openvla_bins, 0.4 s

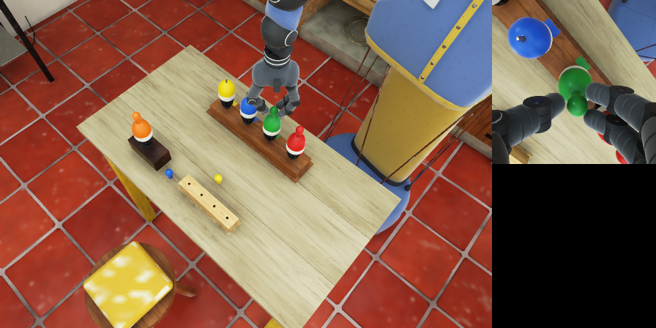R 72 -151 987, 1 48 88, 100 -5 1, 20, tips 0 -21 177, 15 21 178, -15 22 178. Base. Camera 992, 2 -47 -88

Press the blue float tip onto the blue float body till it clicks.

126 123 117 128 128 127 38 128 127 128 128 129 128 128 129 128 128 128 128
